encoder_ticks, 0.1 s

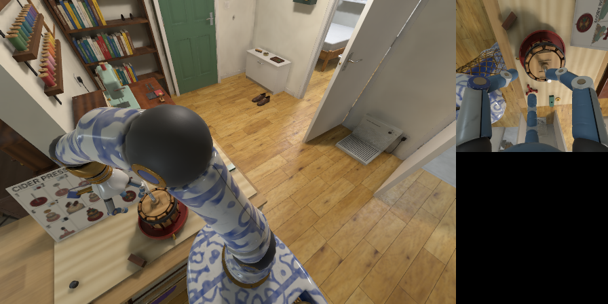R joints -44 17 -9 104 1 62 73, 399 243 324, -1 -5 -100, 79 -61 2, 54, tips 0 -35 146, 30 17 146, -30 17 146. Torso joints 595. Base. Camera 5 108 856, 55 -36 -75, -55 -83 0
1546,2237,1948,3232,2055,2753,2879,54,0,-35,146,30,17,146,-30,17,146,595,0,0,2048

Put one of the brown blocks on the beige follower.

1476,2237,1973,3237,2054,2744,3007,53,0,-35,146,31,18,147,-30,18,146,595,0,0,2048
